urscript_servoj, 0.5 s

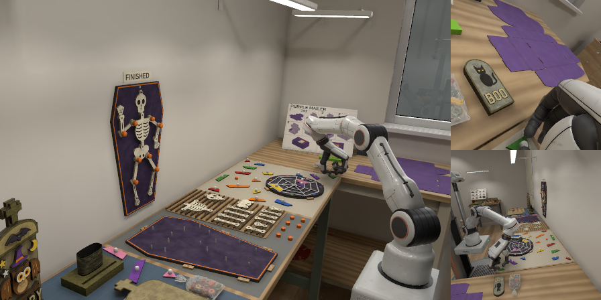R joints 39 45 58 -70 107 74, 500 -533 10, 0 -1 -100, -79 -61 1, 5, tips 24 47 154, 25 86 157, 9 62 105, -14 57 93, -30 56 84. Torso joints 306. Base. Camera -26 1282 641, 52 -81 -28, -83 -56 5
servoj([0.6822, 0.7775, 1.0075, -1.2236, 1.8597, 1.2931])
rq_move(245)
set_thumb([0.024, 0.047, 0.154])
set_index([0.025, 0.086, 0.157])
set_middle([0.009, 0.062, 0.105])
set_ring([-0.014, 0.057, 0.093])
set_little([-0.030, 0.056, 0.084])
set_torso([0.306])
set_base([0.000, 0.000, 0.0000])

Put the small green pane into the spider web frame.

servoj([0.6816, 0.7795, 1.0210, -1.2136, 1.8383, 1.3145])
rq_move(252)
set_thumb([0.024, 0.051, 0.155])
set_index([0.026, 0.083, 0.157])
set_little([-0.029, 0.056, 0.084])
